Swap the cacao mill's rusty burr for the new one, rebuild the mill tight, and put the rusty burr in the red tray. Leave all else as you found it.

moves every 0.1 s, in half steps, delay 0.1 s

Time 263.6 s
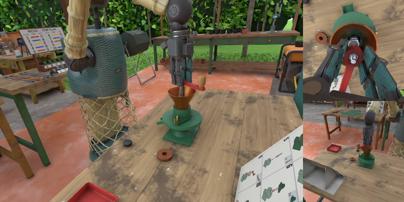C524 R527553409502600497585500553033e433448472

hold
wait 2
R500500500500500500516
hold
hold
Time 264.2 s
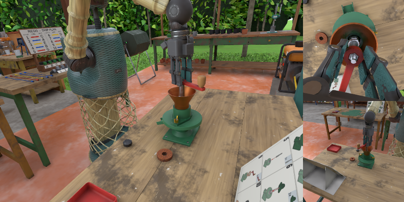C524 R527553409502600497585500553034e433448472

hold
hold
hold
R499482502
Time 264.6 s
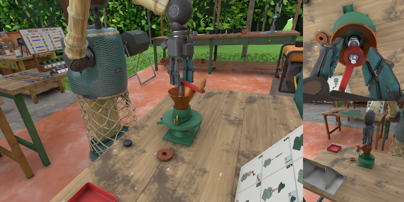C524 R527553409502600497585500553050e433448472

R499462502
R491448500500494500500
R478446496502482501506
R455462487502464501500
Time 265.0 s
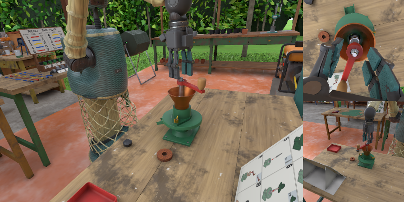C524 R525544409502600497583500556050e430446473

R433484481500446500500
R417512478500434500500
R411538477501428503500
R419566479501432503500
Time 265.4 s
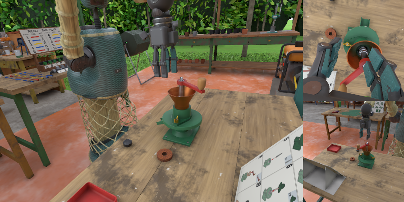C524 R510543404502600498552500585055e414443466

R429586482501440503500e433530432
R433594483501444503500
R435596482500446500500
R435596482500446500500
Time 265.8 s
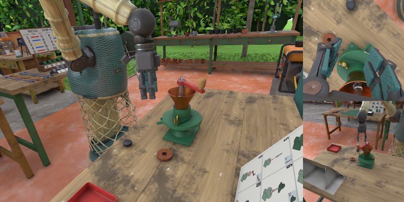C524 R494562400502600500508500600055e399449451

R434594484499446502500
R436594485499448502500
R436592485499448502500e454550447
R443584486499452502500
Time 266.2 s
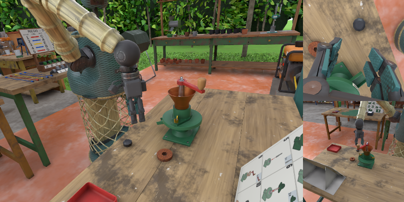C524 R479584397501600500467500594056e388458439

R451572487499460502500
R466550493500472500500
R478532496498482499500
R487516498498490499500
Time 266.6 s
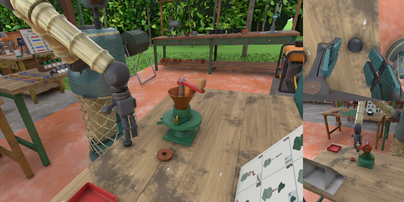C524 R469598394500600501442500582056e381467431

hold
hold
hold
hold
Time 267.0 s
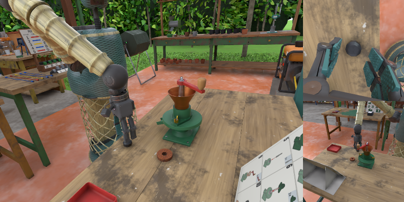C524 R468599394501600500440500580056e379468430

R500512500
R501524498499498502500
R503534499
R502536501
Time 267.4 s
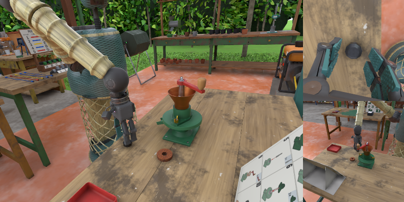C524 R468603393500600500439500579056e381469429

R499532502
R500522500e501516489
R500512500e497512492
Re499504497
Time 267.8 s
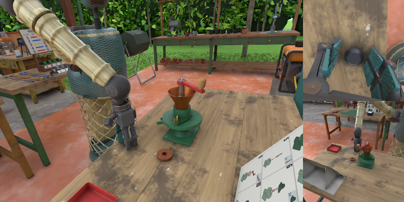C524 R468609393500600500439500579056e384472427

hold
R501498503500500500460
R501500503500500500460
R500500500500500500460
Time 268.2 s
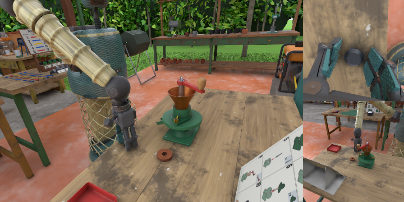C524 R468609394500600500439500579048e384473427

R500498500500500500463
hold
hold
R504478502500496500500
R511456505500490500500
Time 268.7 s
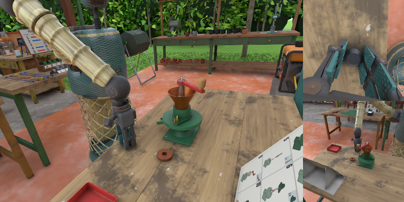C524 R468609393500600500439500579033e383473427

R529430509500474500500
R549414514500456500500
R562400519500442500500
R568394519500436500500
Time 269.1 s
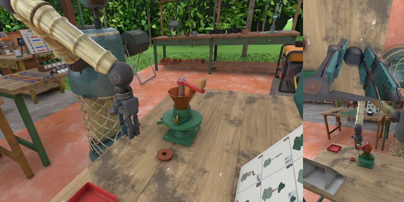C524 R475595395500600500425500566033e381469429

R570392520499436502500e511494505
R570392520499436502500
R570392520500434500500
R572392521500432500500
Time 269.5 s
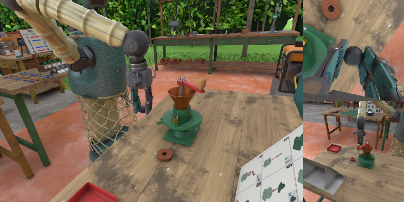C524 R490572399500600499402500522033e383467431

R578398522500430500500
R583404522500426500500
R588420524500420500500e562514501
R592440526500416500500
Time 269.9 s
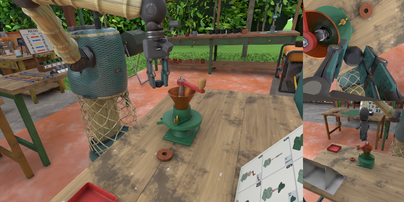C524 R507549404500600500405500468033e392466433

R581468521500426500500
R565492518500442500500
R539514512501464498500
R518526504501482498500
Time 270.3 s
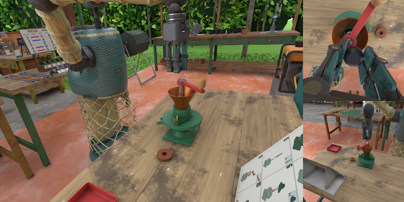C524 R524540409499600500436500423033e407470433

R506518501
R502506501
hold
hold
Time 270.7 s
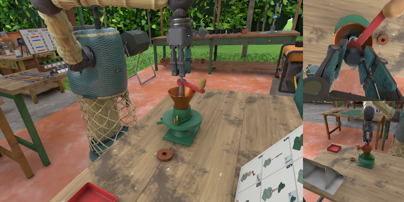C524 R526544409500600501443501418033e409472432

hold
R500502500
hold
R501506503
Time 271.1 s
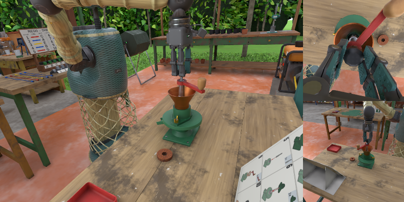C524 R526544409500600501442501418033e409472432

R501508503
R500510500
R500510500
R500510500
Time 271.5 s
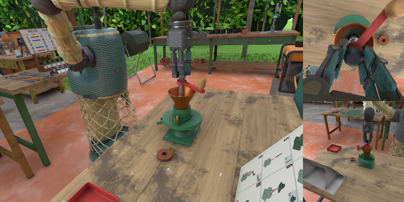C524 R526546409500600500442500418033e409473432

R499508502
R499508502
R499498502
R499498502500500500500
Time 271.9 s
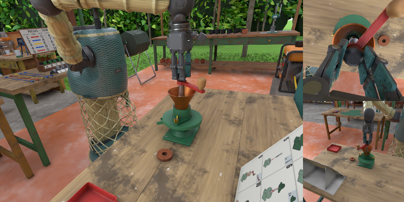C524 R527548409500600500442500418033e409473432

hold
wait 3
R499498502500508500500
R499498502500544500500
R499498502500584500500
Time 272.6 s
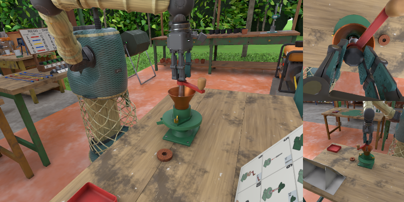C524 R527548409500600500437500422033e409473432

R499500502500604500500
R499500502500610500500e514468531
R499500502500612500500
R499500502500612500500
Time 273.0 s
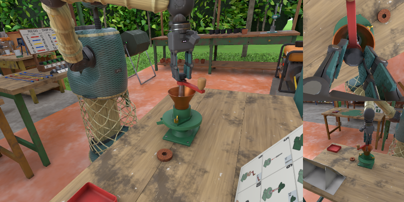C524 R527548409500600500401500490033e412466438

R499500502500612500500
R499500502500614500500
R499500502500586500500e516476532
R499500502500540500500
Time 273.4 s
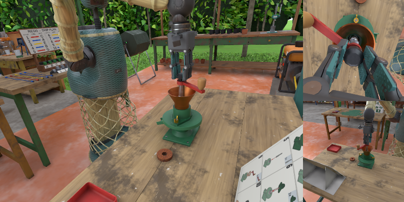C524 R527547409500600500425500567033e417458448

hold
hold
R499500502500500500510
R498500504500500500509
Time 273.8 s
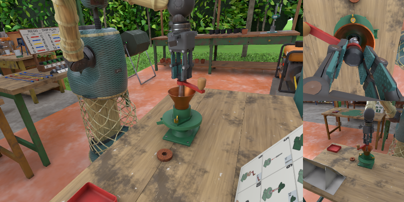C524 R527547409500600500432500573033e418457449

hold
R500498500
R500500500
R496498505
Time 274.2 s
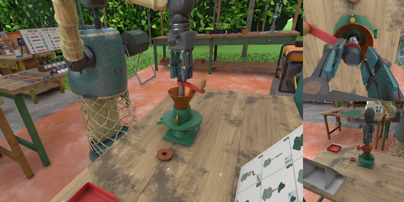C524 R526547409500600500432500573042e417457449

R488496503
R475496488
R468498474
R483498470
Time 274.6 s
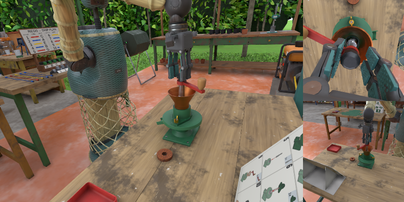C524 R523548406500600500432500573043e414457448

R509496477
R533500505
R544502528
R552502536
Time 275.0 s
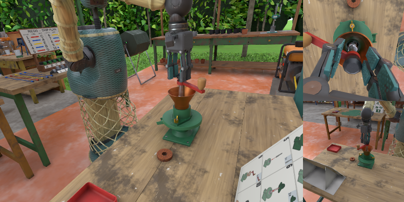C524 R525547406499600501431499573044e416458448

R544502534
R517502528
R491502520
R469500496
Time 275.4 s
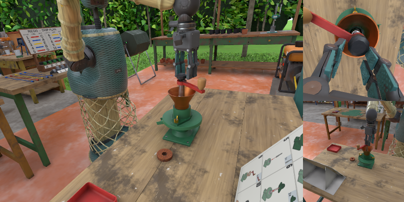C524 R531548413499600500432499573042e422458452

R459496474
R452496466
R461496466e467504480
R485496471
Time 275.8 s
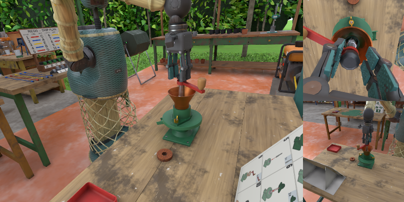C524 R523548406500600500432500573043e414457448

R509496480
R533502505
R543504527
R550502535
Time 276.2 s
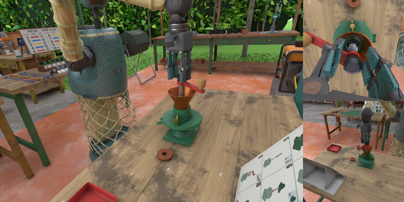C524 R525547406499600501431499573045e416458448

R544502534
R518502531
R492502521
R469500496
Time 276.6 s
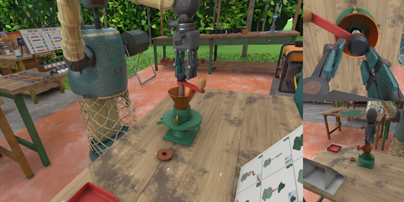C524 R531548413499600500432499573042e422458451

R459498474
R452498466
R459496465
R485496471
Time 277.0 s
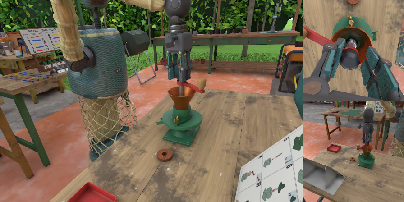C524 R523548407501600500432501573044e415456449

R511496481
R533500505e527514500
R543504525
R550502535
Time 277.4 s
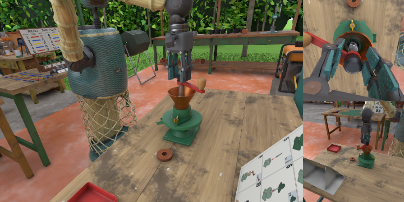C524 R525548406499600501432499573045e417458448

R545502535
R518502531
R491502518
R469500496
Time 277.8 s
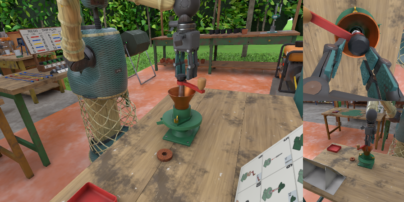C524 R531548413499600500432499573042e422458451

R464498478
R472498484
hold
hold
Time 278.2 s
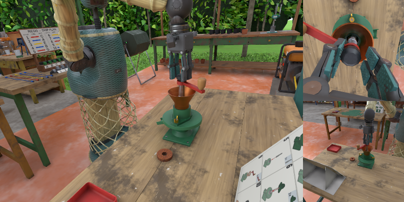C524 R526548410501600500432501573043e417456450

R495496502
R483496490
R473496478
R486496473
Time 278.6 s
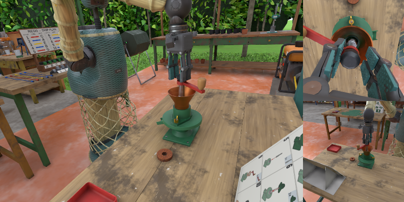C524 R524548408500600500432500573044e416456449

R508496479
R529500500
R537502520
R543502527
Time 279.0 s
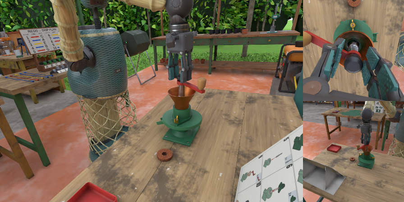C524 R525548406499600501432499573045e417458448

R540502528
R517502528e503496508
R494502522e483490503
R475500501e473490496
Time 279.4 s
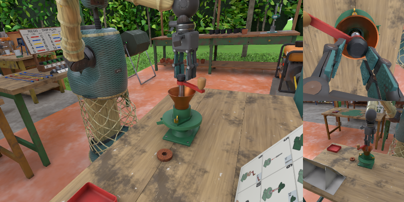C524 R530548412499600500432499573042e421458451

R467498482
R459498474
R465498472
R486496473
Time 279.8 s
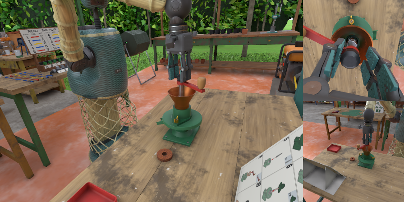C524 R524549408501600500432501573044e416457449

R508496479
R527500500
R538504518
R543502527
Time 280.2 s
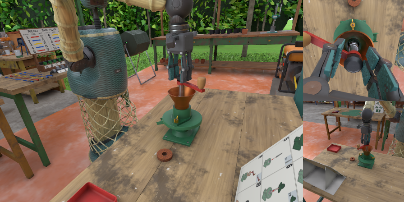C524 R525548406499600501432499573045e417459448

R542502529
R518502527
R492502521
R475502501
